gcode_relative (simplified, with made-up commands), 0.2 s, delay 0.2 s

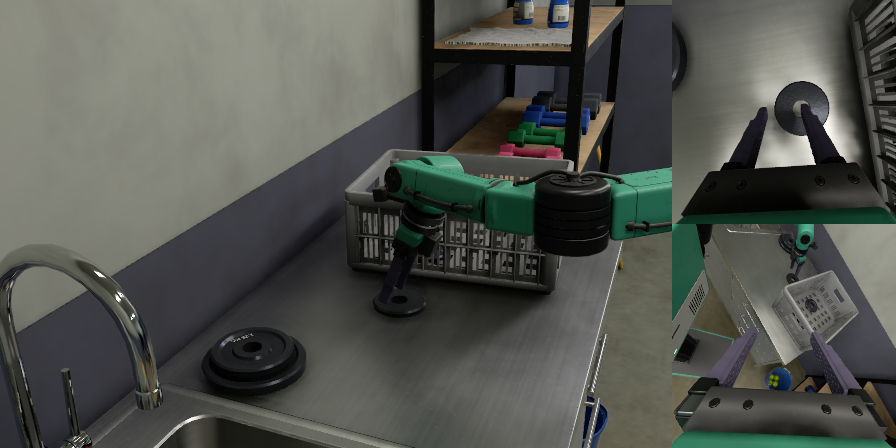R 305 -47 377, 19 73 -66, 92 9 37, 80. L 434 530 48, 28 23 -93, 62 -78 0, 49. Camera -579 1015 625, 87 -33 -37, -37 -93 -5

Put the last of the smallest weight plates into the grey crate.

T2 G91 G1 X0.3 Y0.1 Z-13.9
